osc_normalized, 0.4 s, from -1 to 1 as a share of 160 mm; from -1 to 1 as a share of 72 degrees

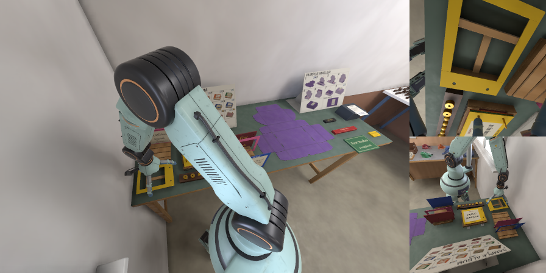R 423 126 74, 5 -3 -100, 73 -68 6, 142, tips 0 -104 131, 91 52 132, -90 52 133. Base. Head -43 50. Camera 27 157 731, 47 -45 -76, -69 -73 0

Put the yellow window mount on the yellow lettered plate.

[0.031, -0.019, -0.216, 0.025, 0.040, -0.174, -1.00, 0.000, 0.000, 0.000, 0.000, 0.000, 0.000, 0.000, 0.000, 0.000, 0.000, 0.000, 0.000, 0.000, 0.000]
